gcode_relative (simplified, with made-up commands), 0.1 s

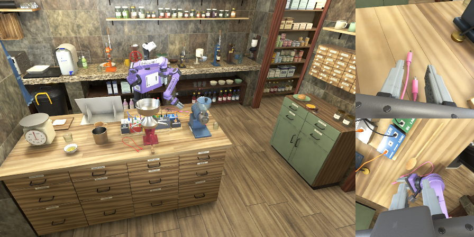R 546 -215 384, -1 6 -100, -98 -20 0, 27. L 615 -17 61, 77 34 -55, 40 -92 0, 38. Base. Camera 1861 -1516 1128, -56 64 -53, 75 66 1

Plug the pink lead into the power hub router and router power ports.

T2 G91 G1 X0.1 Y-0.1 Z-0.3
